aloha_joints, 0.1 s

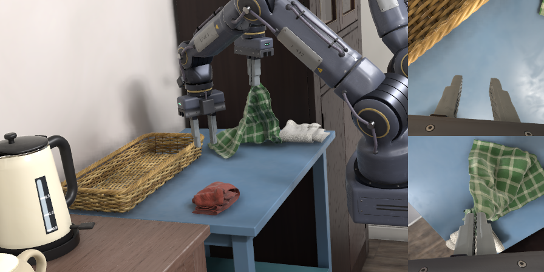R joints -15 22 -2 92 -21 68 -39, 474 -172 981, 5 0 -100, 87 -50 4, 2. L joints -17 49 4 77 -24 64 -9, 537 49 875, -1 -1 -100, -67 -75 1, 33. Torso joints 449. Base. Camera -159 1558 1337, 41 -88 -26, -91 -39 -10
[-0.305, 0.854, 0.078, 1.339, -0.419, 1.120, -0.151, 0.30, -0.269, 0.390, -0.039, 1.612, -0.363, 1.191, -0.682, 0.02, 0.449, 0.000, 0.000, 0.000]

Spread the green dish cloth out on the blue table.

[-0.334, 0.928, 0.076, 1.239, -0.414, 1.143, -0.124, 0.30, -0.345, 0.335, -0.050, 1.836, -0.424, 0.992, -0.466, 0.05, 0.449, 0.000, 0.000, 0.000]
